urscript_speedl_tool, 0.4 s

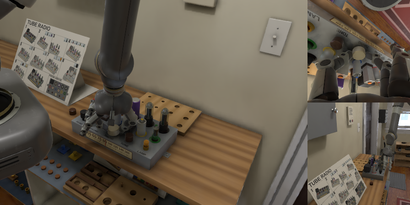R -97 533 693, -5 96 26, -100 -4 -1, 32, tips 0 -29 174, 30 97 176, 0 27 177, -30 95 176. Base. Camera 610, 4 52 85, 100 -7 0

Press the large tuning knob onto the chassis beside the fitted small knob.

speedl(in_tool([-0.004, 0.002, -0.020, 0.00, 0.00, 0.00]), a=5)
rq_move(226)
set_thumb([0.000, 0.000, 0.000])
set_index([0.000, 0.000, 0.000])
set_middle([0.000, 0.000, 0.000])
set_ring([0.000, 0.000, 0.000])
set_base([0.000, 0.000, 0.000])
